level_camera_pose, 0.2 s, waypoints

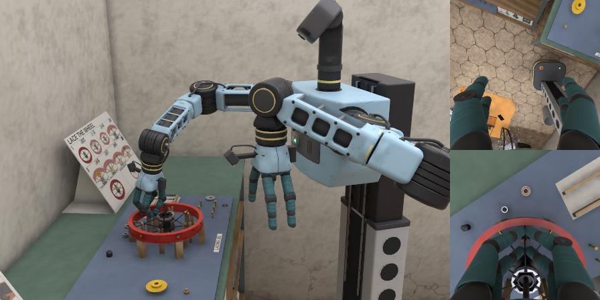R -240 587 1295, -16 98 11, 58 0 82, 0, tips 19 -6 131, 19 8 130, -19 8 131, -19 -8 131. L 82 390 862, 0 100 0, -24 0 97, 112, tips 19 66 131, 19 -66 131, -19 -66 131, -19 66 131. Base. Camera 683, -1 30 95, 100 2 0
R440647574484598511558500582000t500500500i500500500m500500500r500500500 L521598466500600500476500597112t500500500i500500500m500500500r500500500 B500500500

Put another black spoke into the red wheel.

R440647574484598511558500582011t500492500i500506501m500506500r500494500
